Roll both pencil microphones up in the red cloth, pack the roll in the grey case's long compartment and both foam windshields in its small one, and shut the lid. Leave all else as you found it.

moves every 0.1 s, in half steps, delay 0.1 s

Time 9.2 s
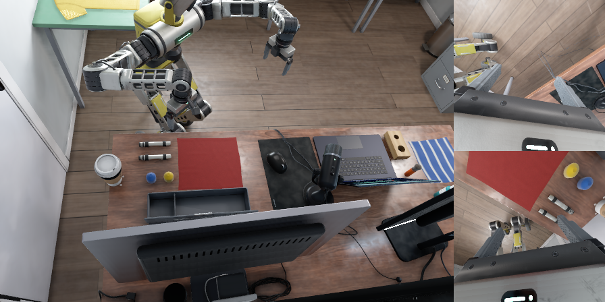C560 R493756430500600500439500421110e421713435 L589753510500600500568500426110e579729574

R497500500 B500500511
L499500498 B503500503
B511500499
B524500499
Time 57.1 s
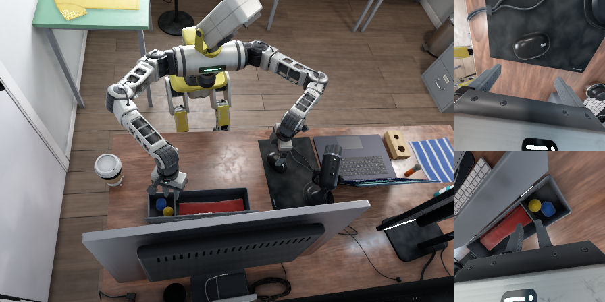C560 R489770354507597478406514532026e439722422 L588775411500600500511500401110e625735471

R529470489490534490500
R529472489490534490500
R529470489489534491500
R529472489489532491500
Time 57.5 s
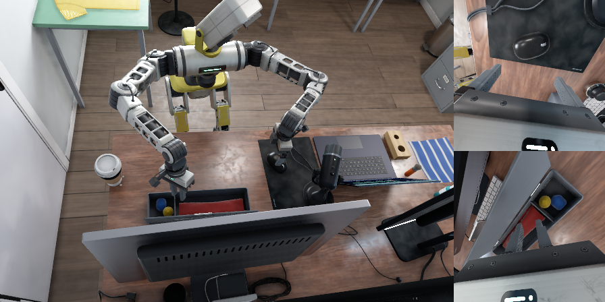C560 R496764352508595470419524553026e443718422 L588775411500600500511500401110e625735471

R529474489490532490500
R529474486493534490500
R531476485493534487500
R530478483494532485500
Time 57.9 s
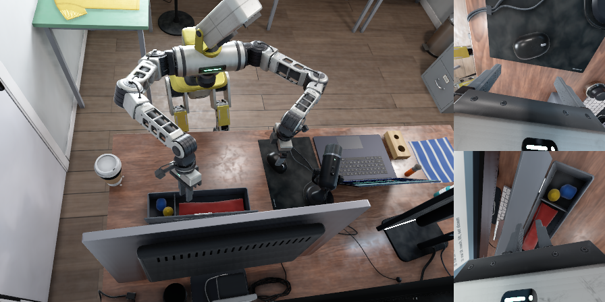C560 R502758349506592461436533569026e449715422 L588775411500600500511500401110e624735471

R529480482494530485500
R532480482496530484500
R532482482496532484500
R530482481496532484500
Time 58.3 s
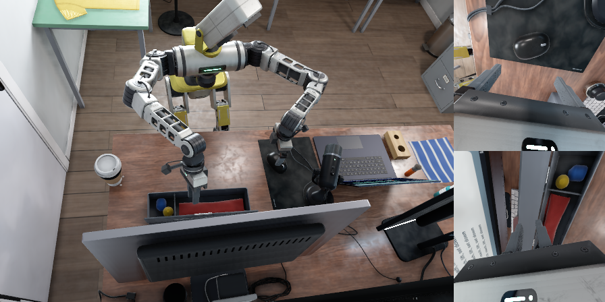C560 R509753346506590456458542580026e456714422 L588775411500600500511500401110e624735471

R529484482494530485500
R527484483495526486500
R519488486497520490500
R513494491497512492500
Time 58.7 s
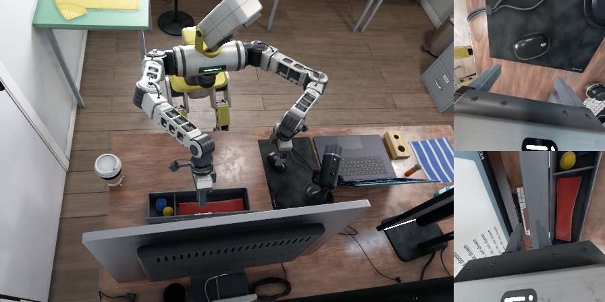C560 R515750342506587452482549586026e464714421 L588775411500600500511500401110e625735471

R505498496498506497500
hold
R500498500500500500500
hold
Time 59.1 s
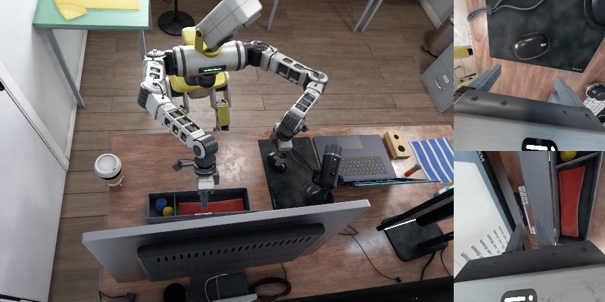C560 R516749341506587450489550586026e467715421 L588775411500600500511500401110e625735471

R500504497
R502520489
R502540479
R502550476
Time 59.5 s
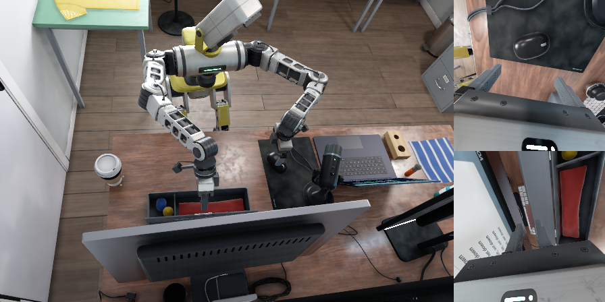C560 R517752339506587450489550586026e467716421 L588775411500600500511500401110e625735471

R503546483497500500500
R499526513492500499500
R494508543487500499500e429464511
R490504561484500499500
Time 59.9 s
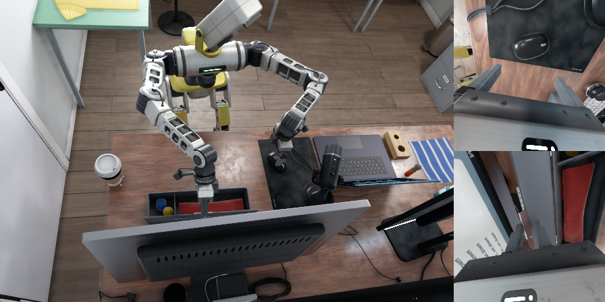C560 R517759339506585447490553584027e465719419 L588775411500600500511500401110e625735471

R490512569483500497500
R491522570485500496500
R491532570485500496500
R492542565484500499500
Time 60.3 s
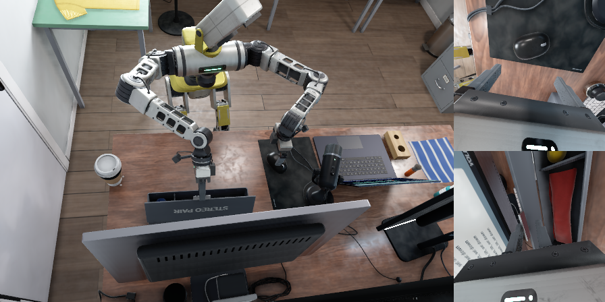C560 R515762353508577436491564576026e450711424 L588775411500600500511500401110e625735471

R494548556484500499500
R496554550483500497500
R496558542483500497500e489524491
R495556531486500498500e491536484
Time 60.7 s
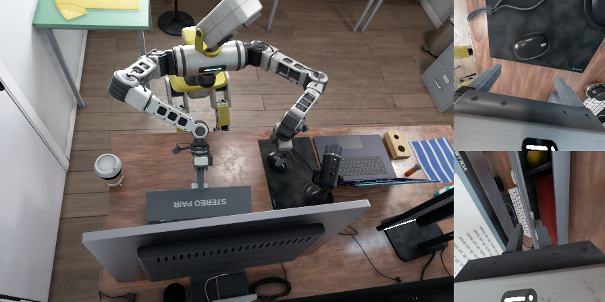C560 R513773365509568427492574567026e444710426 L588775411500600500511500401110e625735471

R497548520489500498500
R498540514490500500500
R500538510492500499500
R499536506492500499500
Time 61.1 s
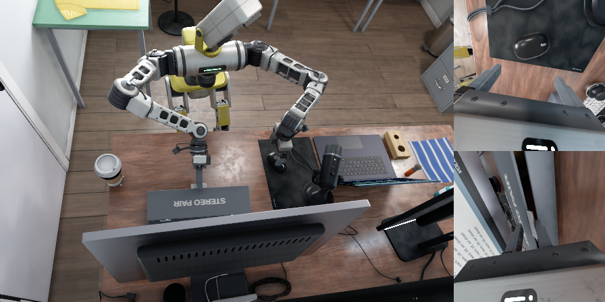C560 R513783369510561421492579560026e443717423 L588775411500600500511500401110e625735471

R500536503493500500500
R500526503496500501500
hold
R500502500
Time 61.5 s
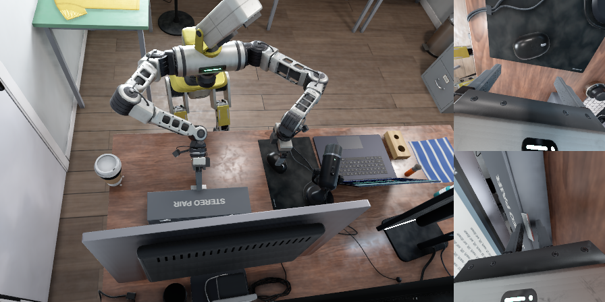C560 R513789370510557419493582557026e445722420 L588775411500600500511500401110e625735471

hold
hold
R497486520
R493470542500500500540
R482454557506500501540e475462523
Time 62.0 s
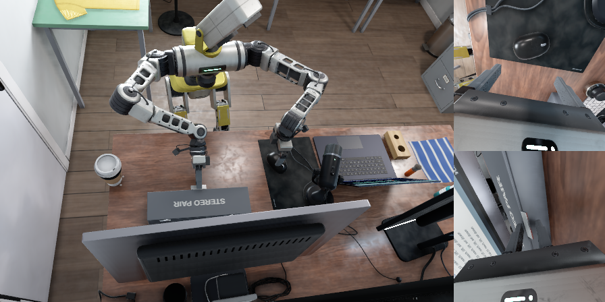C560 R512787373510558419493582557026e444721421 L588775411500600500511500401110e625735471

R471446563514502502540
R456440559524502502540
R445438554531500505540
R445440550532500504535
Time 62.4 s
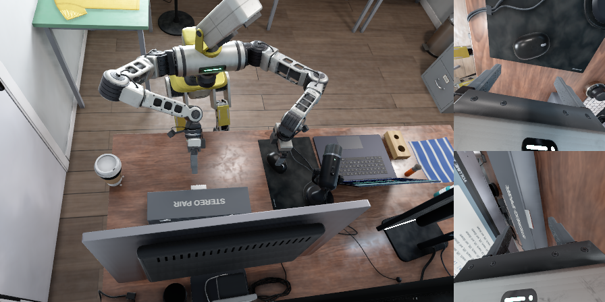C560 R505775386509567426492574567090e435713427 L588775411500600500511500401110e625735471

R451446545531500502500
R461458535525500504500
R474472521517500503500
R487486509508500501500
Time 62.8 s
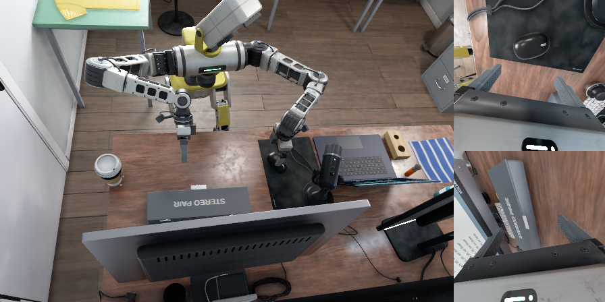C560 R496765394507580441490559580109e422710437 L588775411500600500511500401110e625735471

R495496504
hold
hold
hold
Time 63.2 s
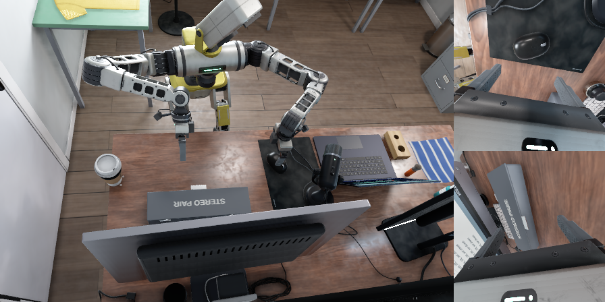C560 R495764395507582443490558581109e420710439 L588775411500600500511500401110e625735471

hold
hold
hold
hold
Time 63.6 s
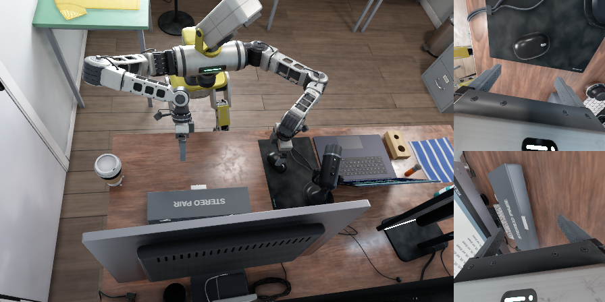C560 R495764395507582443490558581109e420710439 L588775411500600500511500401110e625735471

hold
hold
hold
hold
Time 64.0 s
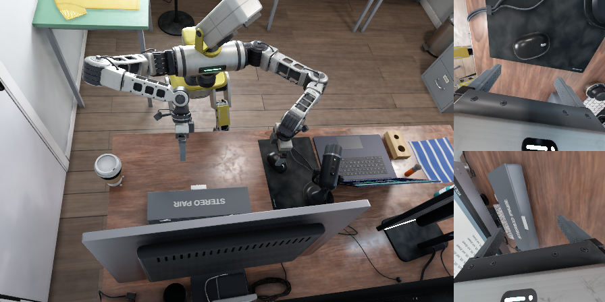C560 R495764395507582443490558581109e420710439 L588775411500600500511500401110e625735471

done
